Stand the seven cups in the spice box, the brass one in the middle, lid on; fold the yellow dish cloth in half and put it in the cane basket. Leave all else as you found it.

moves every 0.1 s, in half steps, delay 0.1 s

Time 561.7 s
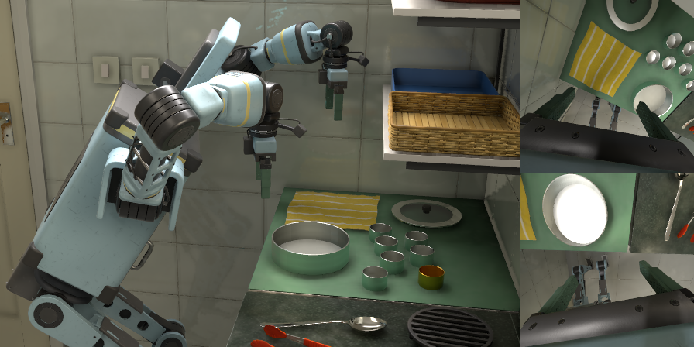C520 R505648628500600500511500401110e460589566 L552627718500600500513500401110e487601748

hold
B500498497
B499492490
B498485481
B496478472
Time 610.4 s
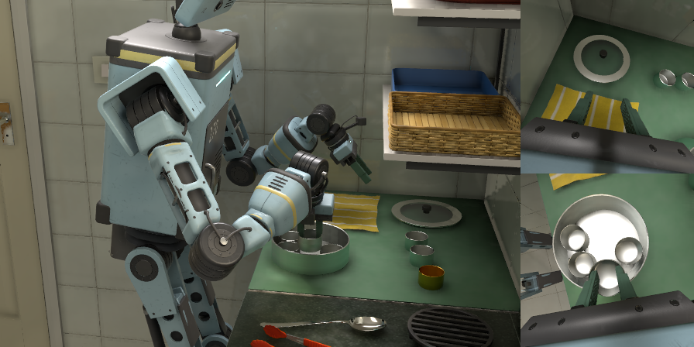C520 R534685635506594533598500481030e482657561 L579674715564576491485501401051e489678749

R498548500
R500542500
R500532500
R500522500
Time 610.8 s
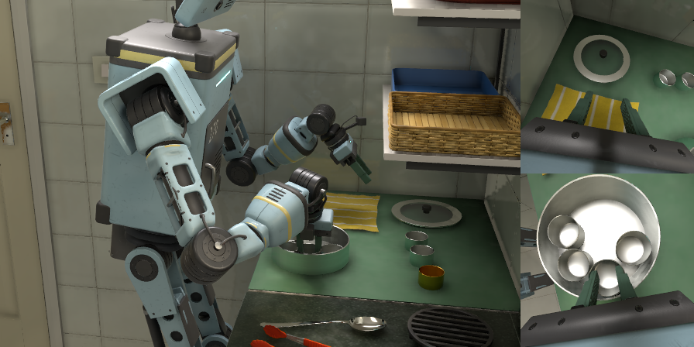C520 R534694635506594534598500482030e478659562 L579674715564576491485501401051e489678749

R500512500
R500506500500500500490
R500508500500500500490
R498508500498500500490
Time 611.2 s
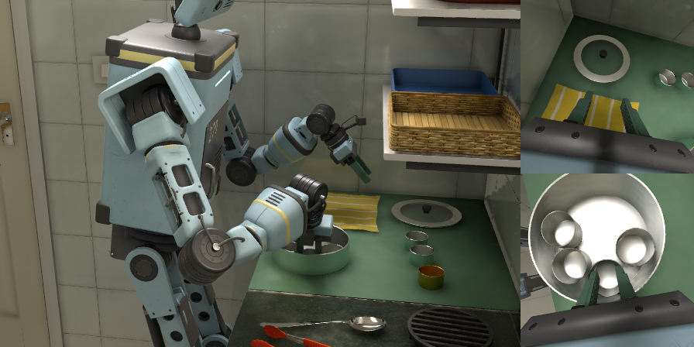C520 R534698635506594534598500482030e477660562 L579674715564576491485501401051e489678749

R498508500498500500487
R500506500
R498496500500504502500
R500474498502508498500
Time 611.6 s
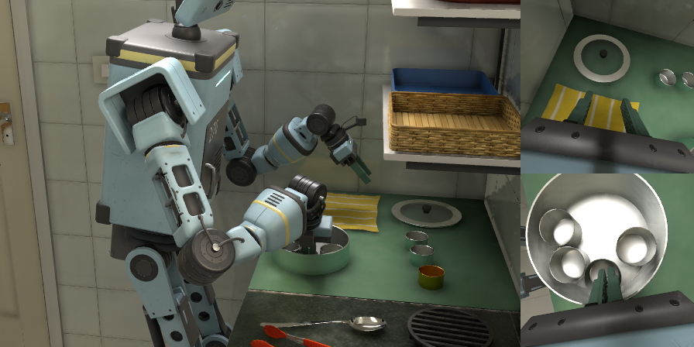C520 R533699635506594533598500482004e477660562 L579674715564576491486501401051e489678749

R500452496504516497500
R507438495504524497500
R536454500504528497500
R566478508506532497500
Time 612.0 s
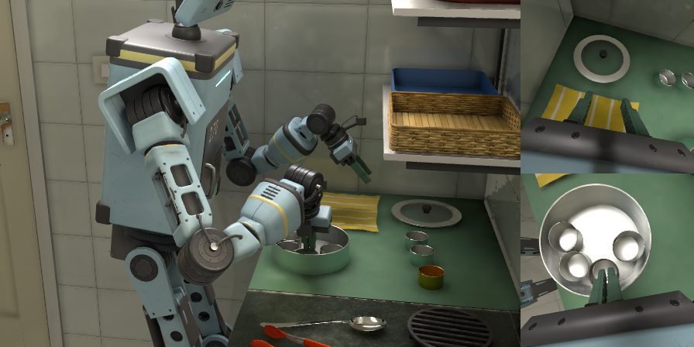C520 R534690634512593534596498470004e477659560 L579674715564576491485501401051e489678749

R585496512506534497500
R593502513505532495500
R593502513505532495500
R591502513507534495500
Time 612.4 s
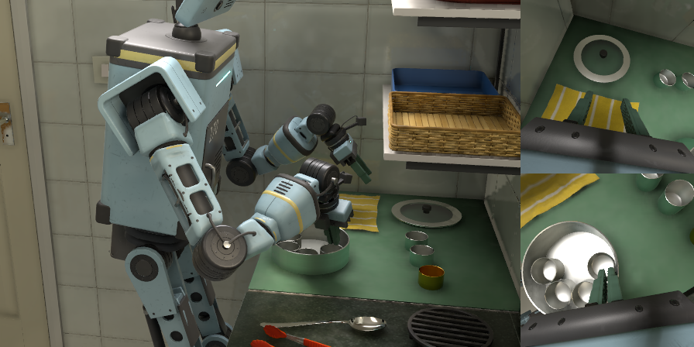C520 R551687636523591534585498448004e485660567 L580674715564576491486501401051e489678749

R589504513507534493500
R589504511505534493500
R595506512505532495500
R599508512507532495500
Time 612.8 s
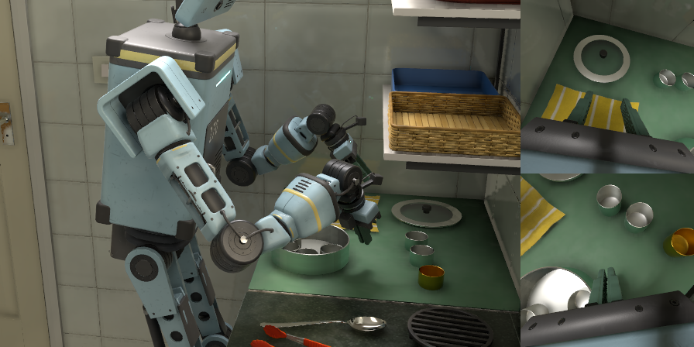C520 R571688639535589530569497428004e493661577 L579674715564576491486501401051e489678749

R599510512507532495500
R597510512505532493500
R589508511505530493500
R576508507505526495500
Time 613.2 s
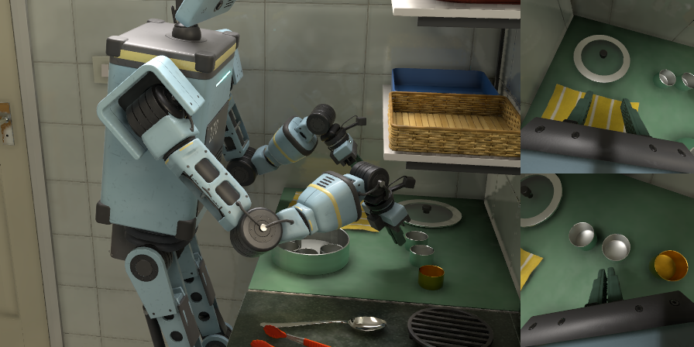C520 R592690642545586525550499413004e503658590 L580674715564576491486501401051e489678749

R554504505502520496500
R532504504500512498500
R516502502500506498500
hold
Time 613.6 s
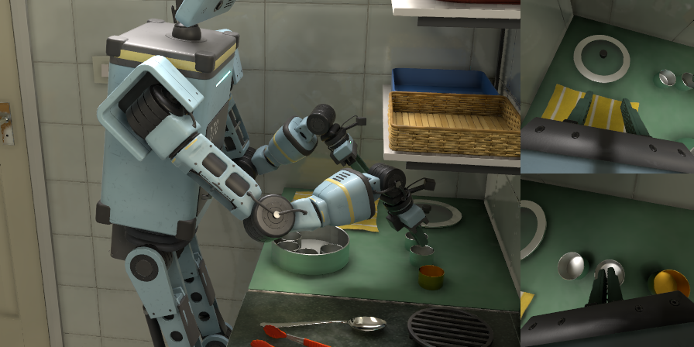C520 R605692643550584519537500407004e509654599 L580674715564576491486501401051e489678749

hold
hold
hold
R500514500
R502528500
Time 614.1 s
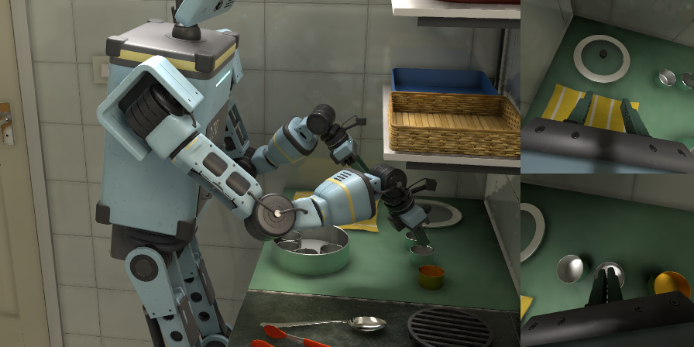C520 R605692643551584519536499407004e509654599 L579674715564576491485501401051e489678749

R502534500
R502528500500500500533
R500520500
R500510500
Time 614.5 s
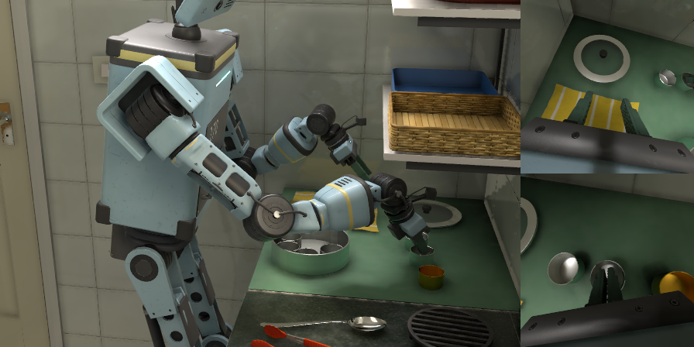C520 R606698643551584519536499407006e508655600 L579674715564576491486501401051e489678749

hold
hold
hold
R498500500
R498492500500498500500
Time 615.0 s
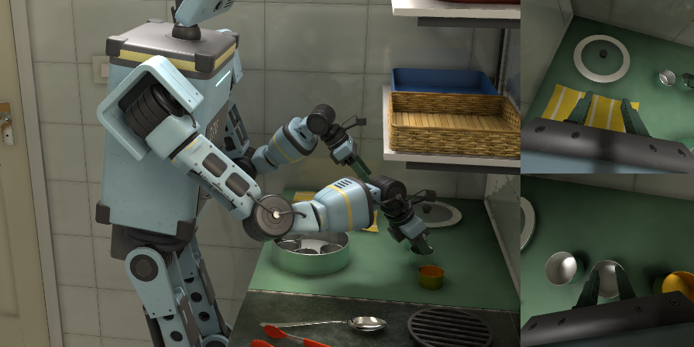C520 R606699643551584519536499407028e508655601 L579674715564576491485501401051e489678749

R494480501500496500500
R481462506502492500500
R465452510502486500500
R444450513500482500500
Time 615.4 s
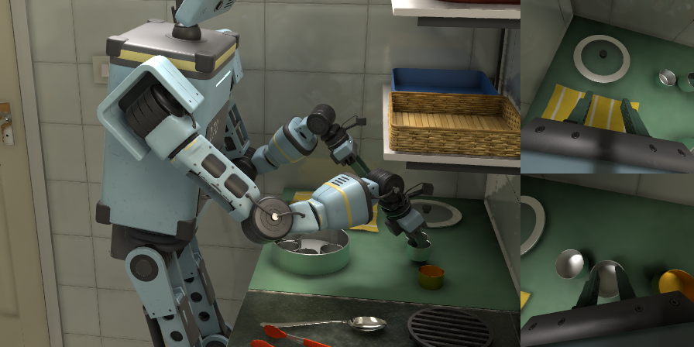C520 R603693644550584522540500408028e507656598 L580674715564576491485501401051e489678749

R425452519500482500500
R413462522500482502500
R407474523500480502500
R406488525500478500500
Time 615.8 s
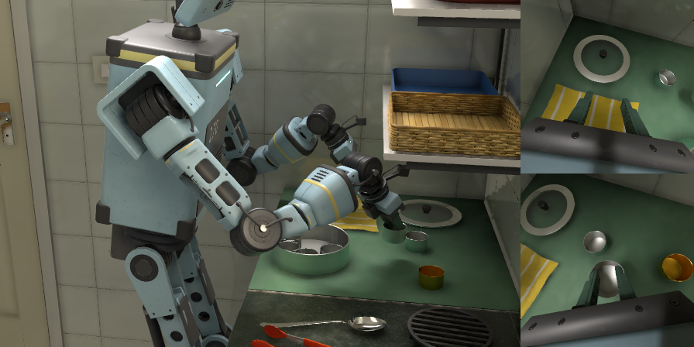C520 R586683648546584528552500415029e501659591 L579674715564576491485501401051e489678749

R404498527500476500500
R402502524500478500500
R405504523500480502500
R411504523500480502500
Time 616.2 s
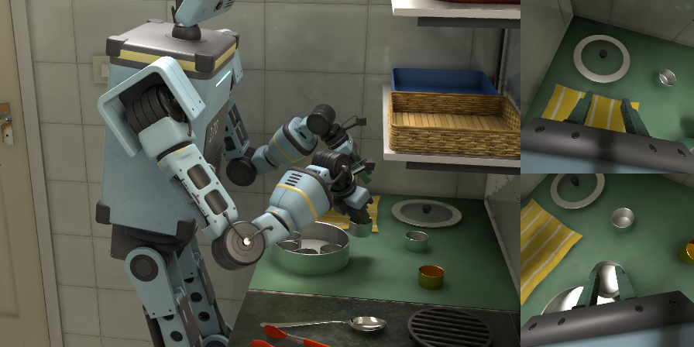C520 R565682653542584536565500424029e492665585 L580674715564576491485501401051e489678749

R425504519500484500500
R446504514500488500500
R467502508
R485500504500496502500
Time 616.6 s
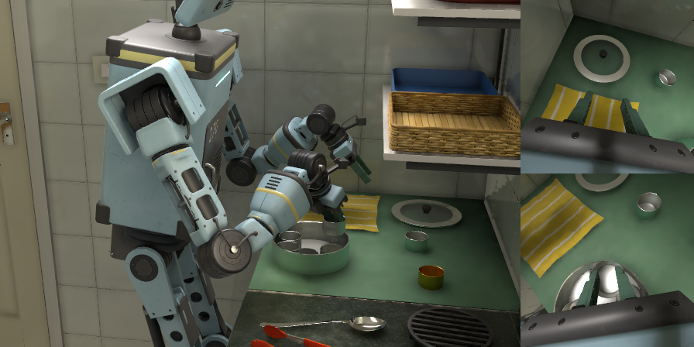C520 R551683657538584540573499432029e485668581 L579674715564576491485501401051e489678749

hold
hold
hold
R500500500
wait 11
R500510500
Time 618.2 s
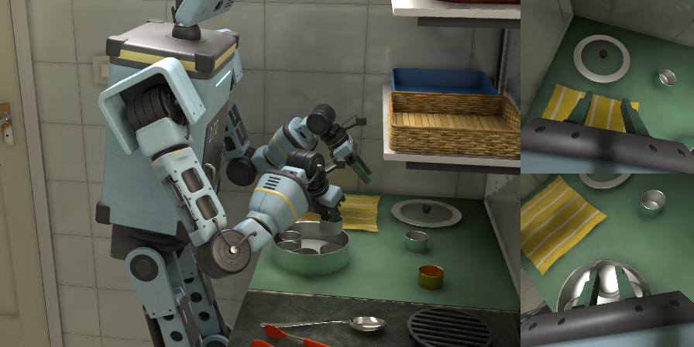C520 R550683657536584540574500433029e484668581 L579674715564576491485501401051e489678749

R500522500
R500536500
R502546502500502498500
R502546502
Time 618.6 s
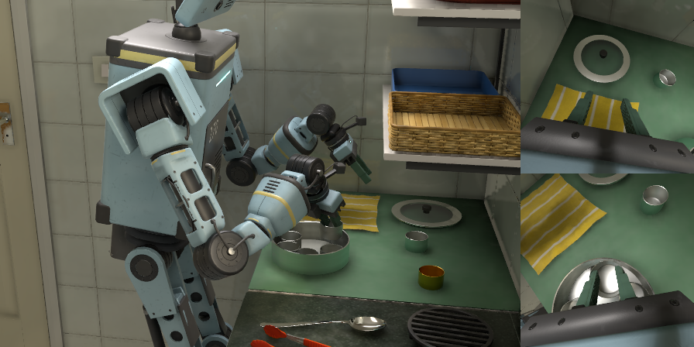C520 R550688657536584540574500433029e482669581 L580674715564576491486501401051e489678749

R502540502
R500532500
R500522500
R500512500
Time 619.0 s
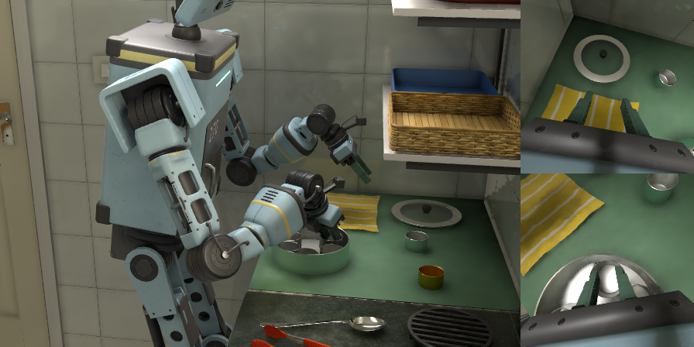C520 R550697658537584540573499432029e479671581 L579674715564576491486501401051e489678749

R498504500500500502490
R498506500500500502490
R500506500502500500490
R500500500502500500488
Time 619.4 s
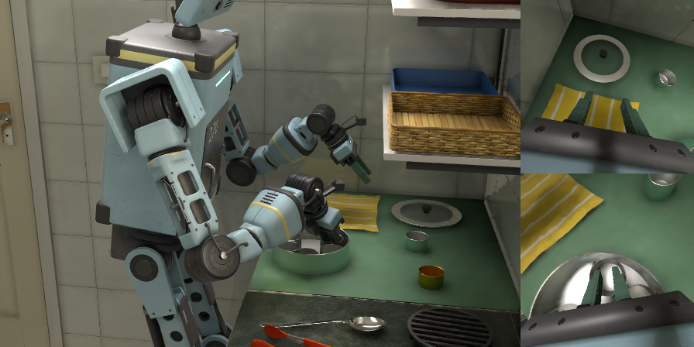C520 R550698657537584540573500432019e478671581 L579674715564576491485501401051e489678749

hold
R500488500500502500500
R500474498500504500500
R502450496498506500500
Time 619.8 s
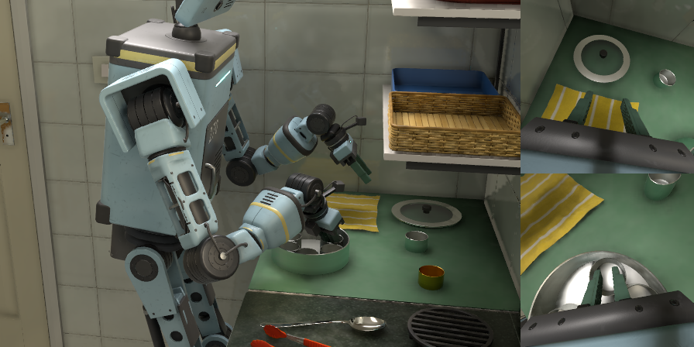C520 R550698657537584540573500432012e478671581 L579674715564576491486501401051e489678749

R511438495500508500500
R546456502500512500500
R581482510500516502500
R599498516500516500500
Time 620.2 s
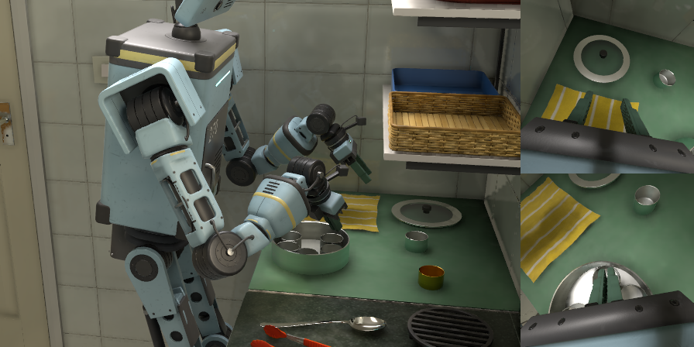C520 R554687657540584537568500427004e484669583 L579674715564576491486501401051e489678749

R601504514500516500500
R599506512500514500500
R601506512500514498500
R599510512500514498500
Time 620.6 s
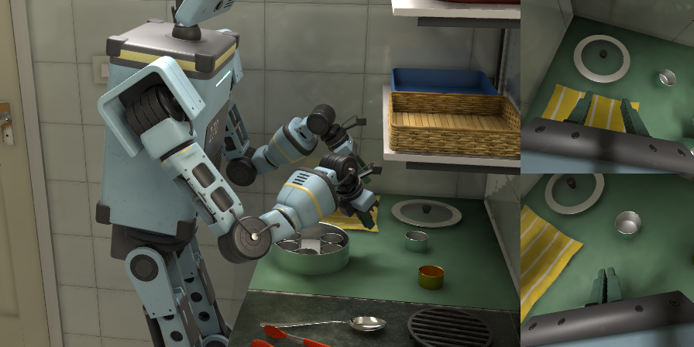C520 R576687660543584532559501420004e497664594 L579674715564576491486501401051e489678749

R597512512500512500500
R591512511500512500500
R579512510500510498500
R558510505498508498500
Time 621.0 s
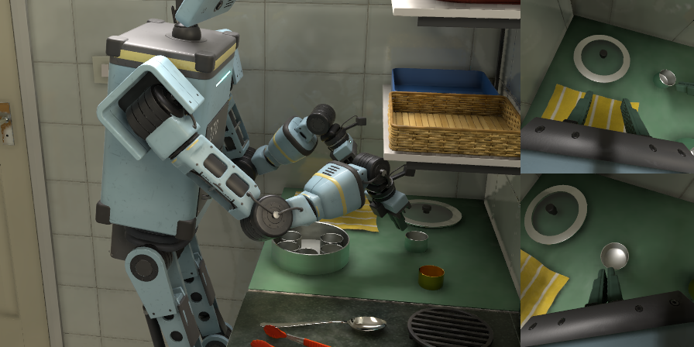C520 R595690663546584529553501415004e508656606 L580674715564576491486501401051e489678749

R536506502
R516502500500502500500
hold
hold
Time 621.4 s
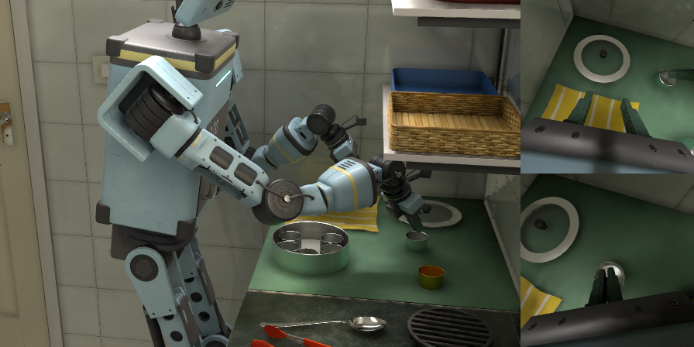C520 R606691664547584526548500412004e513650612 L580674715564576491486501401051e489678749

hold
hold
R500508500
R500514500
R500524502
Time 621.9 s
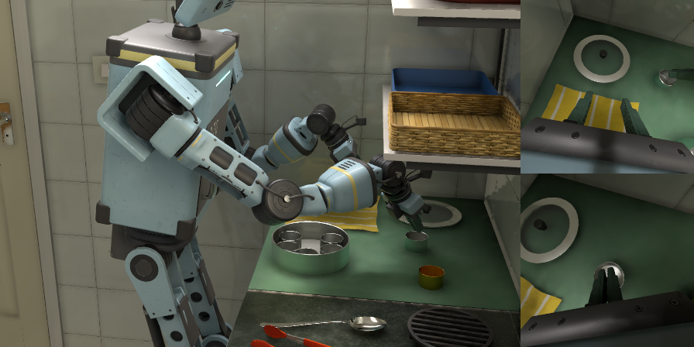C520 R606691664547584526548500412004e513651612 L580674715564576491486501401051e489678749

R500530502
R500528502
R500518500500500498533
R500510500
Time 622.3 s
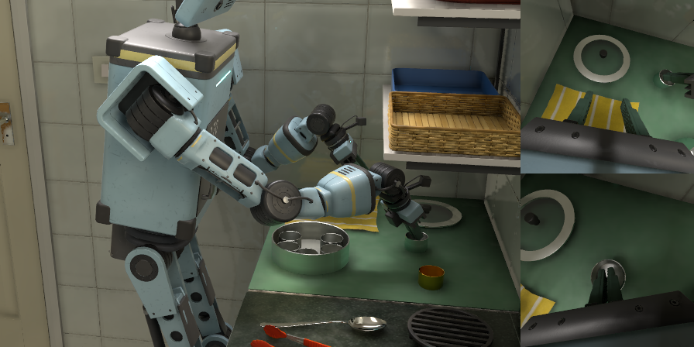C520 R606698664547584526548500412004e512652613 L579674715564576491486501401051e489678749

R500506498
hold
R500502500
hold
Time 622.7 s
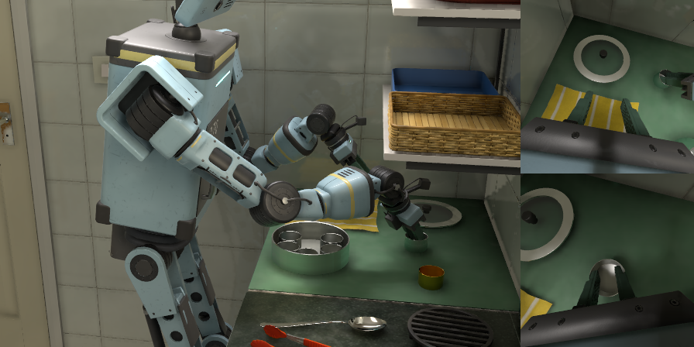C520 R606699664548584526548500412028e512652613 L579674715564576491486501401051e489678749

R500500500
R498488500
R492474501500496500500
R470458500500490500500
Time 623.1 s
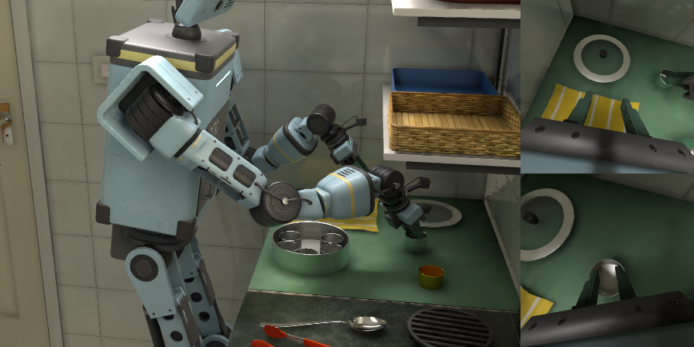C520 R605697664548584526548500413029e512652613 L580674715564576491485501401051e489678749

R443450501500486500500
R419450500500484500500
R405454503500484500500
R397466504500482502500
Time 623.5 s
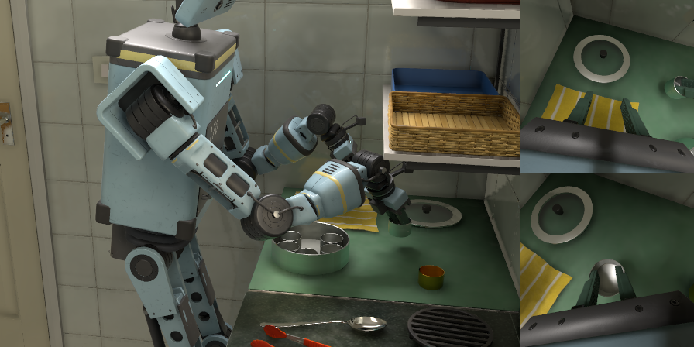C520 R592687664545584531557500418029e507657605 L580674715564576491485501401051e489678749

R393480505500480502500e459528453
R391492505500480500500
R389500503500480500500
R389502505500480502500
